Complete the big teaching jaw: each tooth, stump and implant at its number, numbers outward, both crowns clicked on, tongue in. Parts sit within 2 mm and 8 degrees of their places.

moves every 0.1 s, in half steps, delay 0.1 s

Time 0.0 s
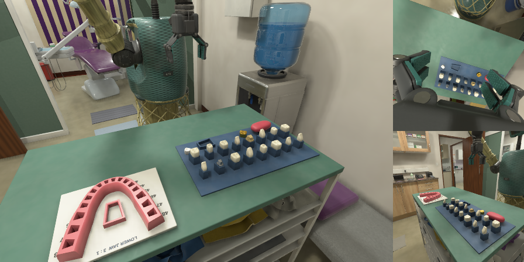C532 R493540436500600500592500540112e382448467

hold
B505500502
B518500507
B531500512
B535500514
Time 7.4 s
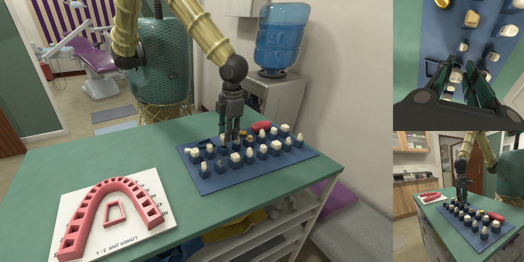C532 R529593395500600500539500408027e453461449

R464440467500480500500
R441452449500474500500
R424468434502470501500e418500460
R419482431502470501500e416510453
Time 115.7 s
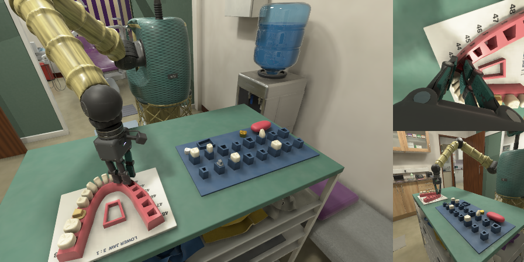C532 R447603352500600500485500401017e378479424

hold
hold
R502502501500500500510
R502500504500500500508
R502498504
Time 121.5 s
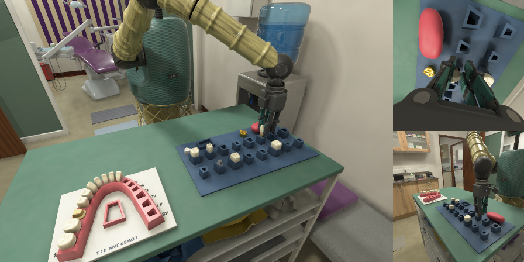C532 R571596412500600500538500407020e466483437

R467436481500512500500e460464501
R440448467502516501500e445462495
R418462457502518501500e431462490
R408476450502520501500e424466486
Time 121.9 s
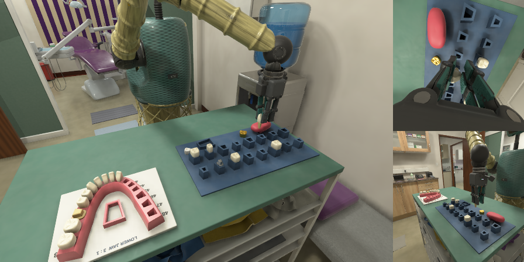C532 R561584407500600500529500404020e454475437

R405488448500520500500e426472487
R404496449499520502500e429478487
R404498449499520502500e430480488
R404498449502520501500e432484489
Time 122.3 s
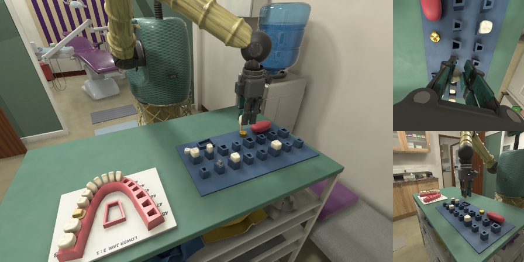C532 R540581396501600500514500401020e438469434

R403498446502520501500e433486492
R403500446499520502500e433488492
R404500449499520502500e434488493
R405498450499520502500e436490494
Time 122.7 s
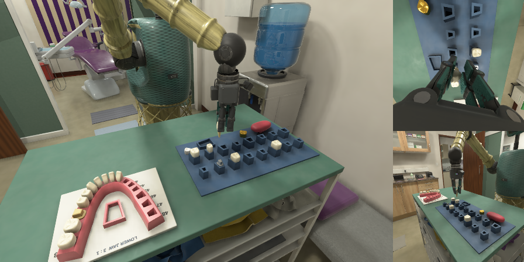C532 R519582385501600500499500400020e423467432

R405500450500520503500e451484507
R405500448502520501500e464478516
R406498449500520500500e458482512
R404498449499520502500e447492502
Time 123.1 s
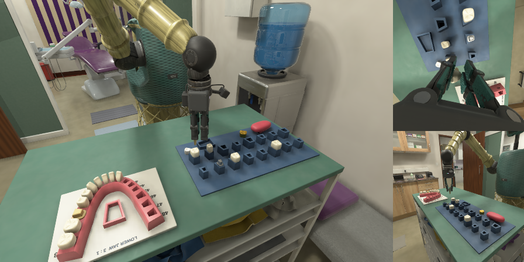C532 R499582374501600501484501401020e412463433

R404500449499520502500e461488507
R404500449499520502500e472484512
R405498450499520502500
R405498450499520502500
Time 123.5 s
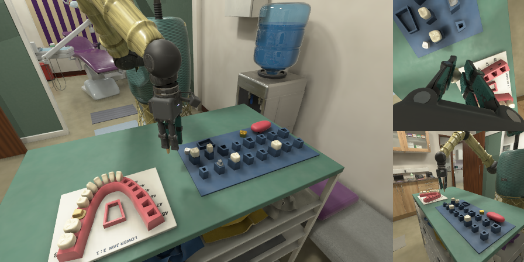C532 R478582363501600500470500405020e403461435

R404500449499520502500e453508497
R406506449499520502500e451512493
R415512455500518500500
R441520469500514500500
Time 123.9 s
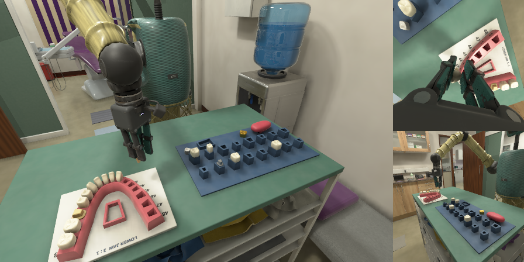C532 R457582353501600500456500410020e393464433

R469528485499508502500e507506493
R489518495499504502500e518500498
R500504500e510498500
Re503500500
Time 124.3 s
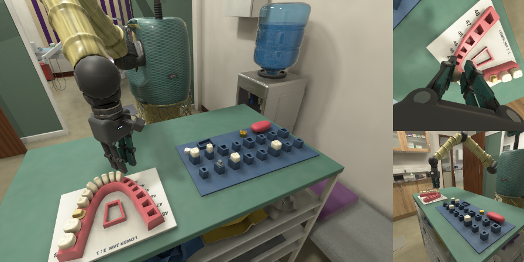C532 R451587349501600500451501413020e394464433

hold
hold
hold
R502508501
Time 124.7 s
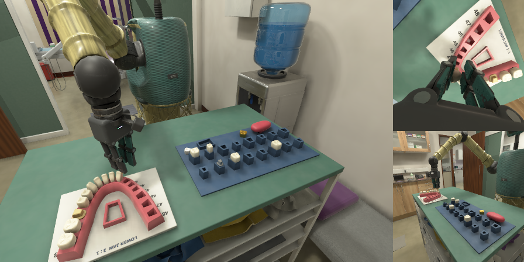C532 R451587349500600500451500413020e394464433

R503518500
R503530500
R503538500
R502540501e522510489
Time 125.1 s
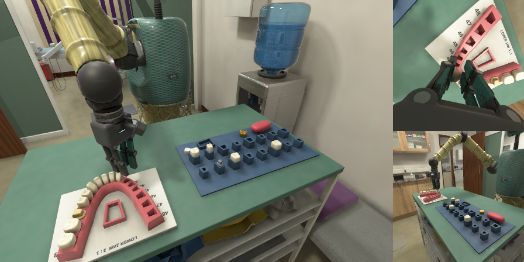C532 R451592349500600500451500413020e396467430

R499536502e533506494
R500532503e526506494
R502528501e514510490
R500522500e507510490
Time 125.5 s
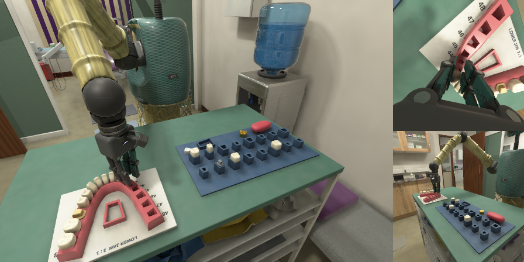C532 R451599349500600500451500413020e401468429

R500518500e503510492
R502512501e502508494
R502508501e502504497
Re502504497
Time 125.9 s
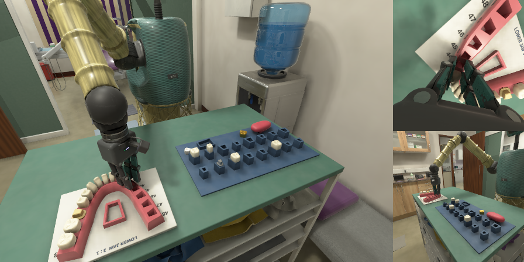C532 R451603349500600500451500413020e402470428

R500508503
hold
hold
R502504501500500500510
R503500502500500500508
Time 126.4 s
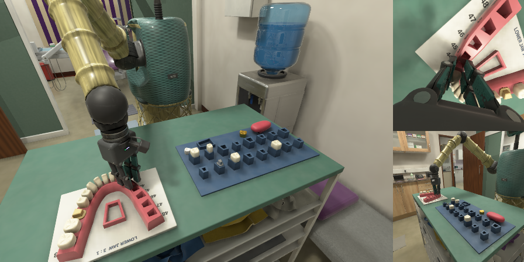C532 R451603349500600500451500413020e402470428

R503496502
R502488501
R502476501
R503460502500498500508
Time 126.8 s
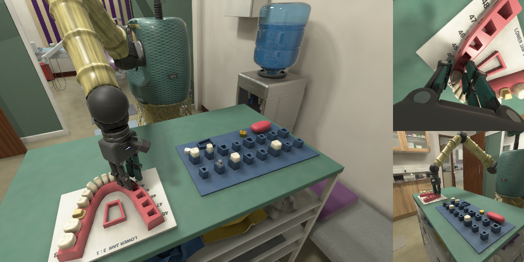C532 R452602349500600500451500413028e402469428

R516448512502492501500e492478519
R535444523502482501500e495476521
R563458539500472500500e511478520
R584474552500468500500e527482517
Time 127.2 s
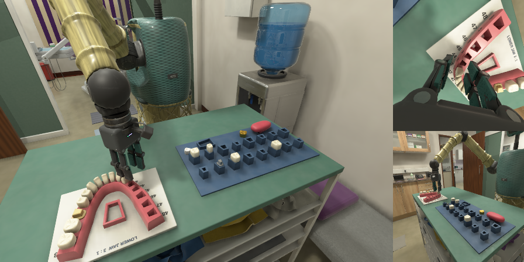C532 R457591353500600500459500409036e402463433

R593488558500466500500e536488511
R595496560500464500500e539494508
R595500560500464500500e541498504
R594502561501464498500e541500504
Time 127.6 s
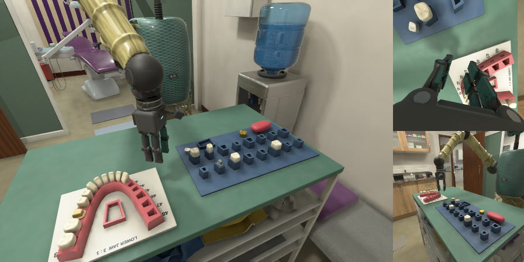C532 R477589365500600500484500401036e411461435

R595500560501464498500e544502504
R595498560500466500500e544504504
R595498560500466500500e545504502
R594502561501464498500e548508502
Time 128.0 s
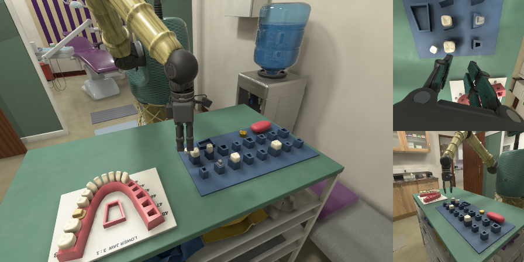C532 R495589376499600500507500400036e418461436

R591512559501466498500e550514498
R581522552501468498500
R553530532501478498500
R524536514501488498500
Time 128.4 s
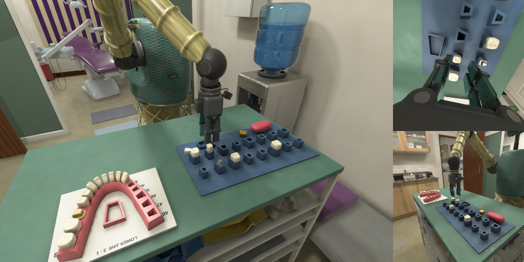C532 R515592389500600500535500406036e431465436

R507524505
R499508502500498500500
hold
hold
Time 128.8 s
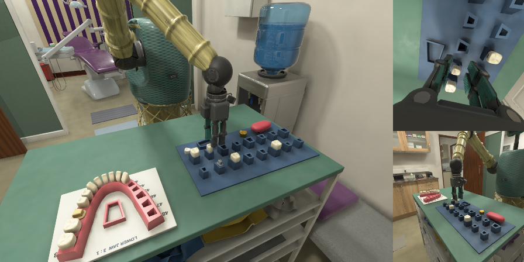C532 R517596390500600500538500407036e433466435

hold
hold
R500500500
R498500499
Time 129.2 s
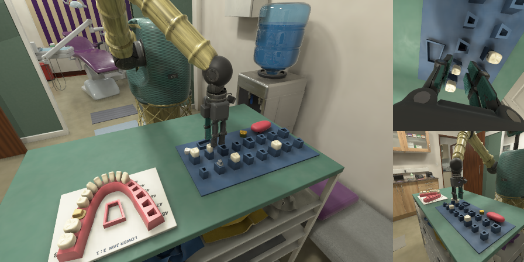C532 R517596390500600500538500407036e433466435

hold
hold
hold
hold
R500510503
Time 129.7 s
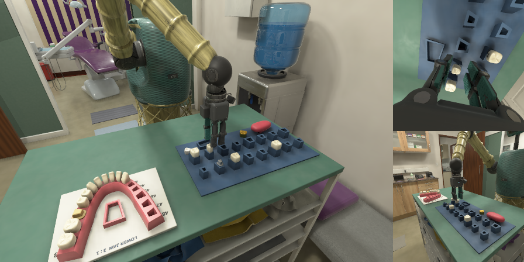C532 R517596390500600500538500407036e433466435

R502522504
R502532504e506516487
R502534501
R499526502
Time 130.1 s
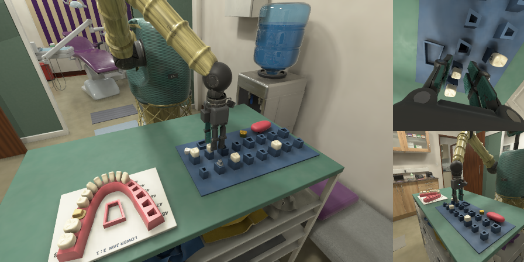C532 R517602390500600500538500407036e434469433

R499516502
hold
R500502500
R500500500500500500478
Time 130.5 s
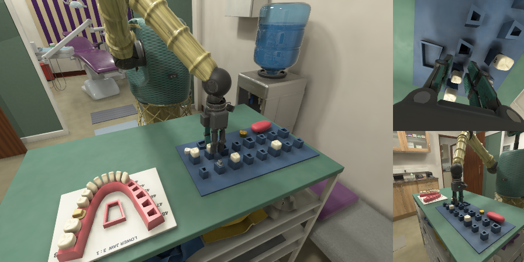C532 R517604390500600500538500407036e435470432

hold
hold
hold
R500496500
R500484500500500500492
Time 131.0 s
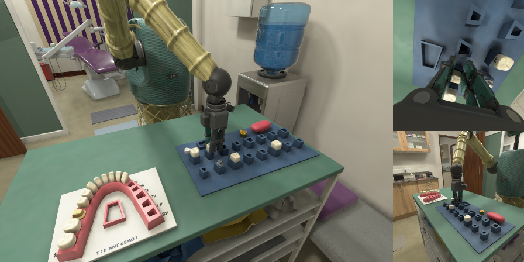C532 R517604390500600500538500407021e435470433

R500466500
R500450500
R498442499500502500500e476476513
R490438493500510500500e471474514
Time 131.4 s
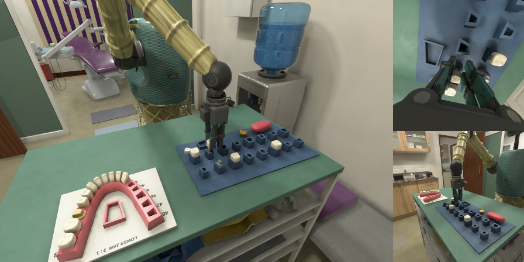C532 R517596390500600500538500407021e432465435

R475440483500520500500
R455448466500528500500
R439460455500534500500e459482510
R429474445500536500500e456488503
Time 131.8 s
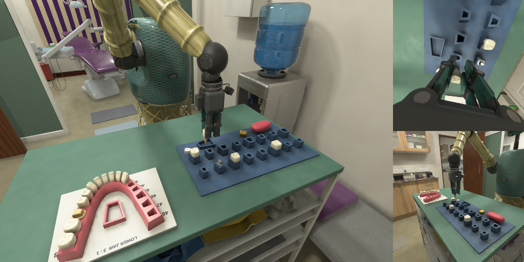C532 R510584385500600500522500402021e424460439

R425484443502536501500e461492500
R424492444502536501500e467494499
R423498446499536502500e470498498
R424500444499536502500e471500496
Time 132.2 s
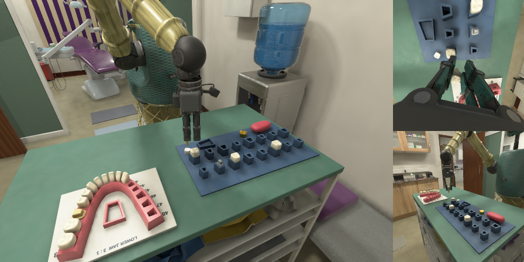C532 R493582373501600501495501400021e416459438

R424498441499536502500e473502496
R425500443499536502500e476502496
R426500445499536502500e476504493
R424498444499536502500e476504493
